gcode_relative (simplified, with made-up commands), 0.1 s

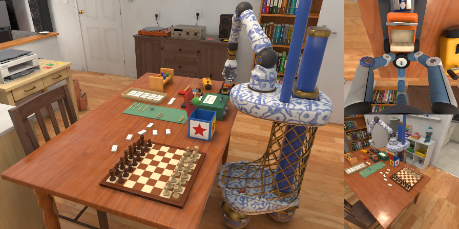R 295 -395 94, -1 -2 -100, 86 -51 0, 32, tips 0 -24 146, 21 11 146, -22 12 145. Base. Camera 59 1514 760, 30 -84 -46, -94 -34 0

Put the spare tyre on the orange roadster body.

G91 G1 X-0.4 Y-0.8 Z-3.4 A0.0 B0.0 C0.0 S17.7
